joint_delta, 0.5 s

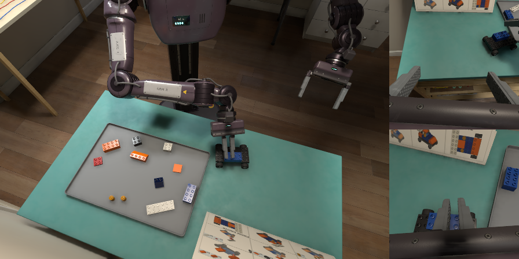R joints 52 13 -72 91 -26 -81 -79, 592 53 95, 78 -6 -63, -8 -100 -1, 12. L joints 22 113 -43 114 -12 25 -96, 494 392 200, 61 -46 -64, -61 -80 0, 110. Torso joints 680. Base. Camera 883 -130 807, -50 10 -86, 20 98 0

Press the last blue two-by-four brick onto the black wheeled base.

R544679480561480794404564 L499499498499501501499500 B500500500
